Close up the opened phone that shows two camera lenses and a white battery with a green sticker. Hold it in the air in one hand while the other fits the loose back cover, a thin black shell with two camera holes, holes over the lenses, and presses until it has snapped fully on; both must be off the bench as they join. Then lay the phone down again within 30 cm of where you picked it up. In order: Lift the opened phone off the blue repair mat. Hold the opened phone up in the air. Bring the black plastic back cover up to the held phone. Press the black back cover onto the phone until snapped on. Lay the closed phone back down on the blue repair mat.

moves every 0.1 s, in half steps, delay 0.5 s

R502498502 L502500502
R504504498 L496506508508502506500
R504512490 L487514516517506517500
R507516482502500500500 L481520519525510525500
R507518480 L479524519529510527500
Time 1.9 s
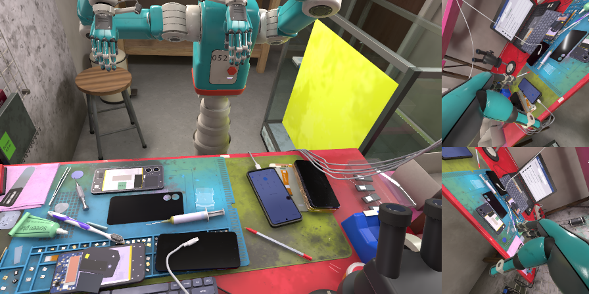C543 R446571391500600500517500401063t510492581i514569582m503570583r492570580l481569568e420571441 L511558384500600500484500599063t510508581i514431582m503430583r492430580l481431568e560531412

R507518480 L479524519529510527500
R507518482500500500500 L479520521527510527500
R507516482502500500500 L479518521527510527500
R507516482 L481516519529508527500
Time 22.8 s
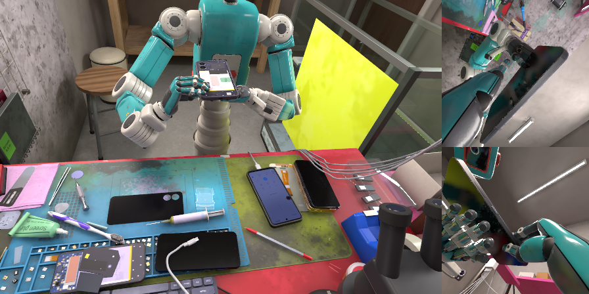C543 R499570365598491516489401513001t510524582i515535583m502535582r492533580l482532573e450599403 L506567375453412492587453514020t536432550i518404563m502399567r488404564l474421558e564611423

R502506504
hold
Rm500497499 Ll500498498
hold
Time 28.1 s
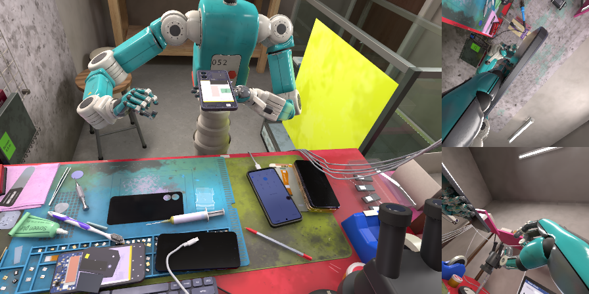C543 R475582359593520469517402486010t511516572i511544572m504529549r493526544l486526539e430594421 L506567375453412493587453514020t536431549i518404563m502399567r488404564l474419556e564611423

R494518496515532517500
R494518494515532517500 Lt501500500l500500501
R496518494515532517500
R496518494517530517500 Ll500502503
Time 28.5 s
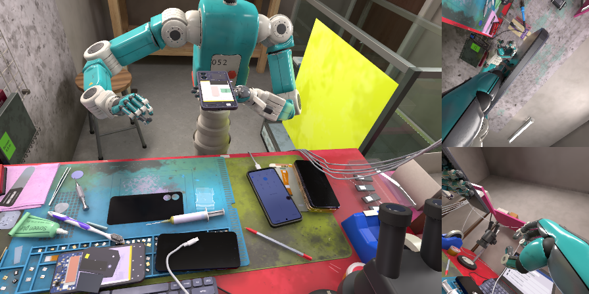C543 R472586357580536452523407470008t511518572i511542572m504529548r493526543l486526539e426590427 L506567375453412492587453514020t535431549i518404563m502399567r488404564l474418555e564611423

R498520492519530517500 Lt501501500
R500520490519530519500
R500520490519528519500 Lt502501500
R502520490521528517500 Lt503501500l500502502
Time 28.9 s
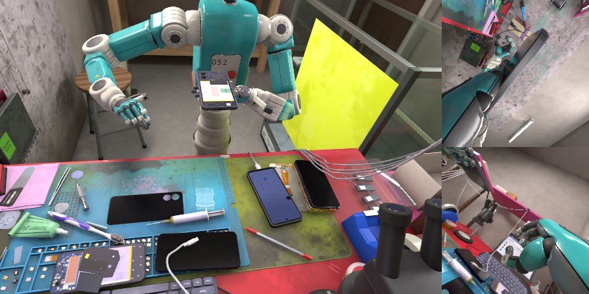C543 R470591355562551440526415454008t511519572i511544573m504529549r493526543l486526540e424587432 L506567375453412492587453514020t536431549i518404563m502399567r488404564l474418555e564611423

R502522490523528517500 Lt503501500
R504522490523526519500 Lt502501500
R506524488525522519500 Lt500501500
R510526486529520517500 Lt498499500
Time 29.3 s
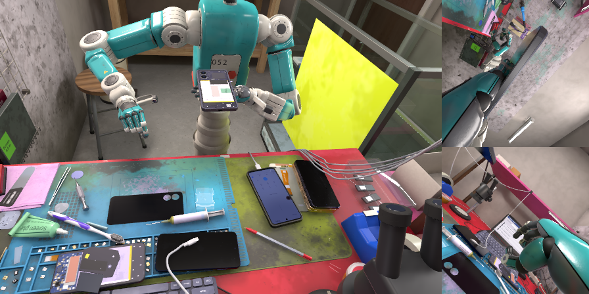C543 R470596352541566437524426437008t511519572i511544573m504529549r493526543l486526540e423585431 L506567375453412492587453514020t537432549i518404563m502399567r488404564l474419557e564611423

R517526485534516515500 Lt496498500
R523526485536510513500 Lt498499501
R527526483538506511500 Lt498500501
R529524481538502507500 Ll501500500
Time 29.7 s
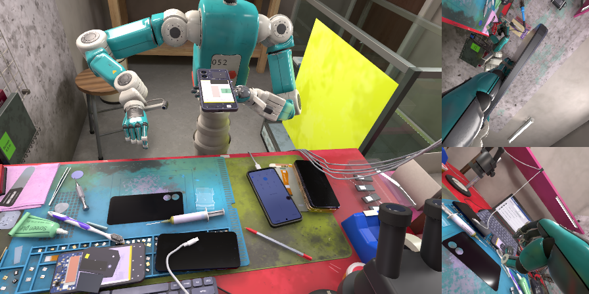C543 R470601349520580444519440422008t511519572i511544573m504529549r493526543l486526540e424582425 L506567375453412492587453514021t539432549i518404563m502399567r488404564l474420558e564611423

R531526481538500507500
R531532483536500507500 Ll500500499
R528544487534500505500 Lt499500500l500499499
R522548491528500503500
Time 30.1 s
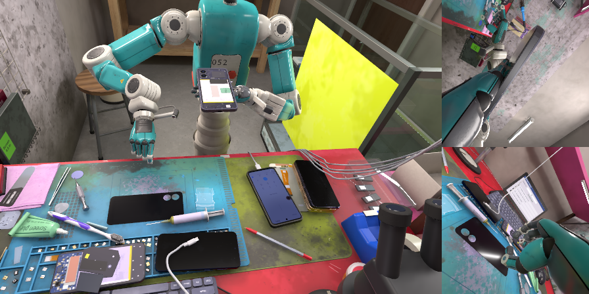C543 R473608346506593464515463408008t511519572i511544573m504529549r493526543l486526540e430588415 L507567375453412492587453514019t536431549i518404563m502399567r488404564l473420558e564611423

R512530496514500502500 Lt499500500l500500501
R504508500 Ll500501501
hold
R500498502500500500500 Lt499500501l500503502
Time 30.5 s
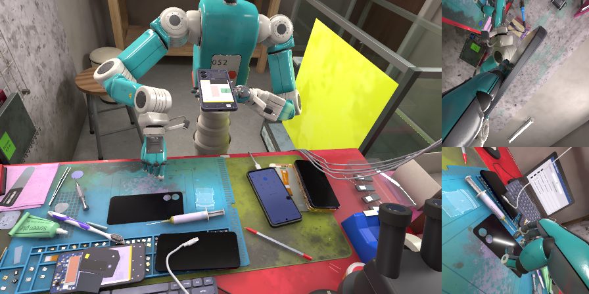C543 R479615342501600490516490402008t511519572i511544573m504529549r493526543l486526540e440591405 L507567375453412492587453514020t535431549i518404563m502399567r488404564l474420557e564611423

Ll499500499
Ll499499498
R502504504 Lt498499500l499498497
R500516502 Ll500498497
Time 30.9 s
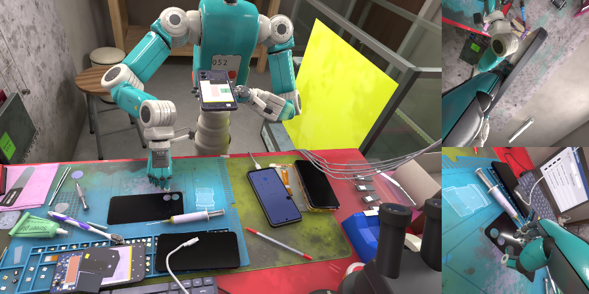C543 R481620341500600500516500401008t511519572i511544573m504529549r493526543l486526540e445593401 L506567375453412492587453514019t534431549i518404563m502399567r488404564l474419557e564611423

R498524502 Ll500498497
R498526502
R500526502 Lt501501500l501499497
R500524502 Ll501499497
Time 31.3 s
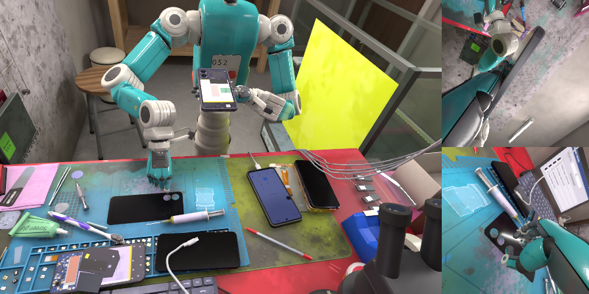C543 R481620341500600500516500401008t511519572i511544573m504529549r493526543l486526540e445593401 L507567375453412492587453514019t533431549i518404563m502399567r488404564l473420558e564611423

R500518504 Ll500499497
Lt500500501l500499497
Ll499499496
Lt499500500l500500498
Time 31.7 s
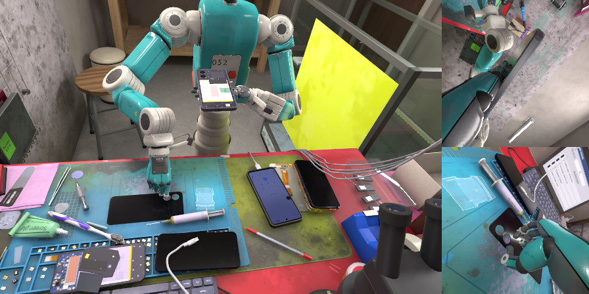C543 R480626341500600500516500401008t511519572i511544573m504529549r493526543l486526540e446594402 L506567375453412492587453514018t532430549i518404563m502399567r488404564l473419557e564611423

Ll499499496
Rt500505500i500495500 Ll500500497
Lt501500500l499498495
Ri501495500 Ll500501500
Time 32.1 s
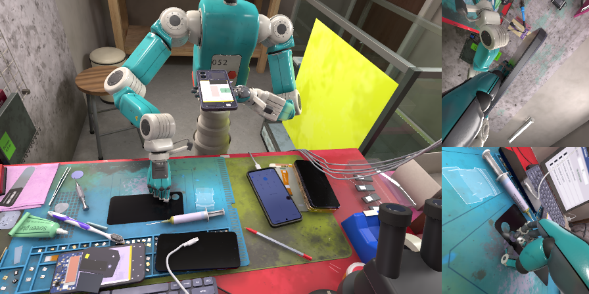C543 R480629341500600500516500401008t511519572i511544573m504529549r493526543l486526540e446596403 L506567375453412492587453514019t533430549i518404563m502399567r488404564l474418556e564611423

Ri501495500 Ll500500501
Ri501495500 Ll500501503
Rt500502500i500495499 Lt500501500
Rt501503500i500499500 Ll500502503
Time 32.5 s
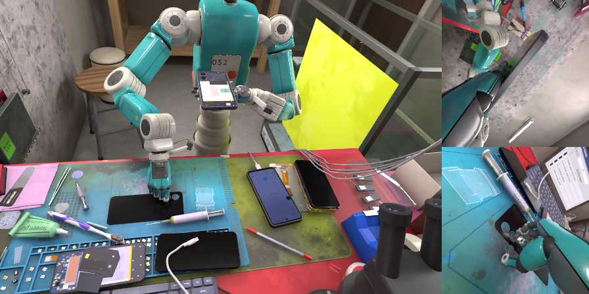C543 R480629341500600500516500401004t511521572i511541573m504529549r493526543l486526540e446596403 L507567375453412492587453514019t532430549i518404563m502399567r488404564l473417554e564611423

Rt501501499i501497499m500500499 Lr500502502
Rt501505497i501494497m500500498r500500499l500500499 Lt502501500
Rt501506496i501493495r500500498l501500498 Lt500500501r500500501
Rt501508496i501492496m500500498 Lt503501501r500499499
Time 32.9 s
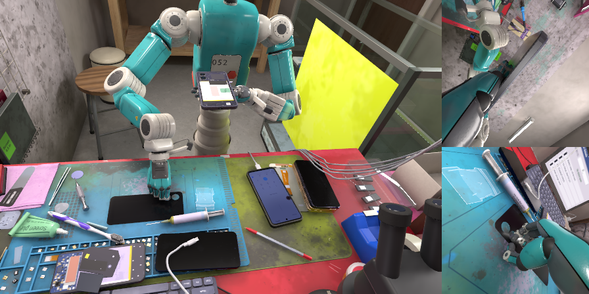C543 R480629341500600500516500401000t511524572i512535573m504529549r493526543l486526540e446596403 L506567375453412492587453514019t533430549i518404563m502399567r488404563l473417554e564611423

Rt501509495i501492495m500500498r500500498l501500498 Lt499500501
Rm500500498r500500498 Lt501500500l501500500
Rt501510495m500500498l500500498 Ll501501501
Lt500499500l501500500
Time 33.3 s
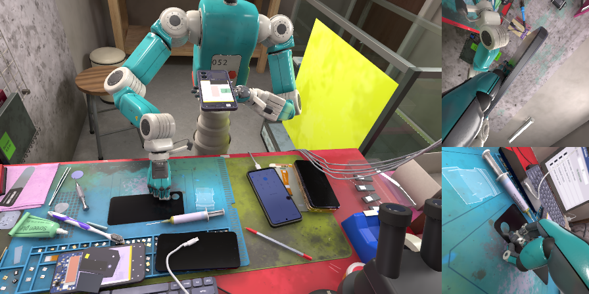C543 R480629341500600500516500401000t511523572i512535573m504529548r493526543l486526539e446596403 L506567375453412492587453514020t534431549i518404563m502399567r488405565l473419556e564611423

Rm500500498r500500498 Lt499500500l500501501
R493500518500496500500
R481500539500492500500m500500498l500500498
R470500555500488500500 Lt498500500l500501501
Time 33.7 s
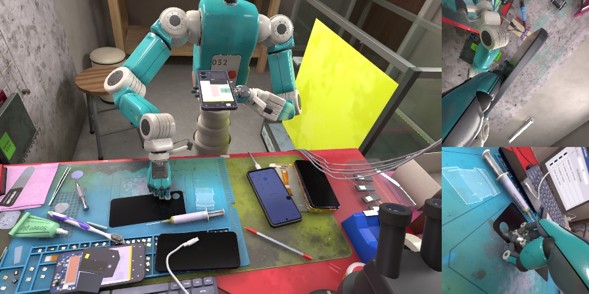C543 R480629341500600500516500401000t512523572i514534573m504529546r494526540l486526537e446596403 L506567375453412492587453514020t534431549i518404563m502399567r488404564l474418555e564611423

R466500559500486500500 Lt499500500
R466500559500486500500 Ll500501501
R468500559500486500500 Lt501500500
R468500559500486500500
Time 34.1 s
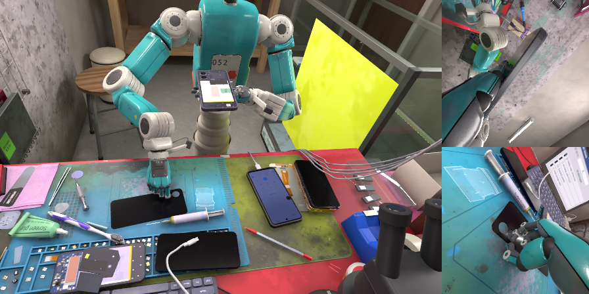C543 R479629343500600500518500402000t511524572i514535573m504529543r494526538l486526535e445596404 L507567375453412492587453514019t533431549i518404563m502399567r488404564l474419556e564611423

R468500559500486500500 Ll500501501
R468500559500486500500 Lt500500501
R468500561500486500500 Lt499500501l500501502
R468500561500486500500
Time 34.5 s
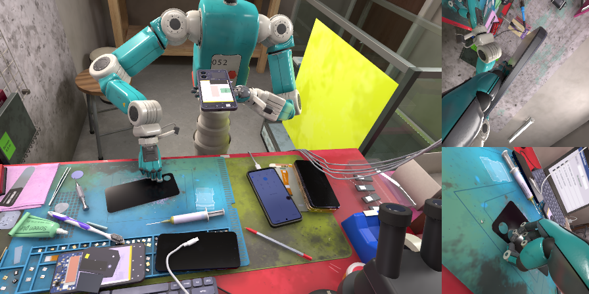C543 R472629355500600500527500404000t511524572i514535573m504529542r494526538l486526534e434592413 L506567375453412493587453514019t532431549i518404563m502399567r488404564l474419556e564611423

R468502559500488500500 Ll500501501
R476500545500490500500 Lt499500500
hold
R498498508
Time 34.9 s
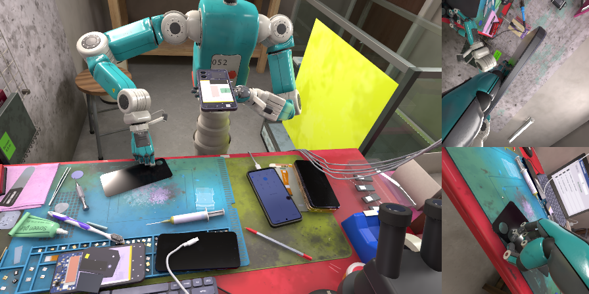C543 R465629366500600500537499407000t511524572i514535573m504529542r494526538l486526534e425582422 L506567375453412493587453514019t533430549i518404563m502399567r488404564l474419556e564611423

hold
hold
Rt502507496i500493496m500500499r500501500l500501500 Ll500499498
Rt501502499i500498499m500500499r500501500l500501500
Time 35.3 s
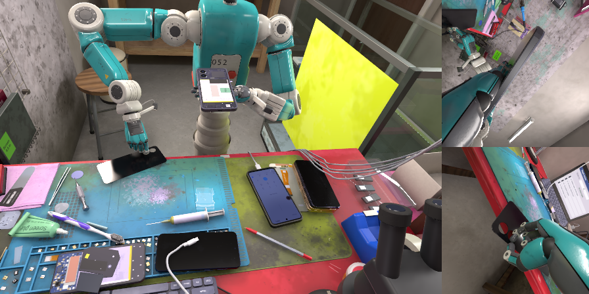C543 R459629376500600500545499411000t511524572i514535573m504529542r494526538l486526534e421567427 L506567375453412493587453514019t532430549i518404563m502399567r488404564l474420558e564611423

Rt500499500i500501500m500500501r500499500l500499500 Ll500499498
R502500504t500496500i500503500m500500501r500499500l500499500 Ll500499498
Rt500494500i501507500 Ll500499497
Ri499508500m500500503r500500501l500500501 Ll500499497
Rt501498500m500500504r500501503l500500503 Ll500498496
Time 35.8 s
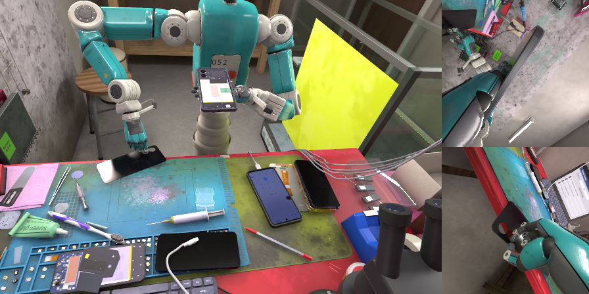C543 R459629376500600500545500411000t510524572i513535573m504529542r494527538l486527534e421566427 L506567375453412492587453514019t532430549i518404563m502399567r488404564l474420558e564611423

Rm500500505r500500503 Ll500498496
Ri498501500 Ll500498495
Ri499500500r500500503l501500503 Ll500498495
Rm500500501 Ll500498496
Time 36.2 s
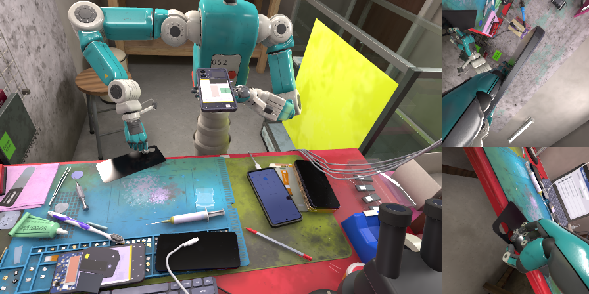C543 R459629376500600500545500411003t511520572i513538573m504529543r494526538l486526534e421566427 L506567375453412492587453514019t532430549i518404563m502399567r488404564l474420558e564611423

Ll499498496
Lr500501501l499500499
Ll500501501
Lr500501502l500501501
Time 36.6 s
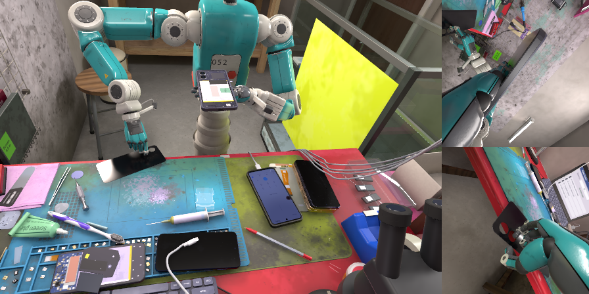C543 R459629376500600500545500411008t511518572i512544573m504529548r494526541l485526537e421566427 L506567375453412492587453514019t532430549i518404563m502399567r488404564l474418555e564611423

Ll500501501
R500494504
R498486504 Lr500501500
R492480502
